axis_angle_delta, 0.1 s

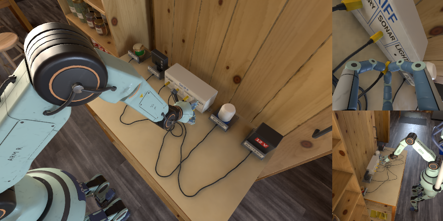R 628 -105 887, 75 -1 -66, 28 -90 34, 10, tips 0 -14 132, 9 5 132, -13 7 132. Base. Camera 242 -315 1553, 38 37 -85, 72 -70 1

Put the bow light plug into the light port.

position: 0.4 0.0 0.0; rotation: 0.22 -0.87 0.45 1.1; gripper: 0.0; thumb: 0.0 0.7 -0.5; index: 0.0 0.0 0.0; middle: 0.8 -0.8 -0.8
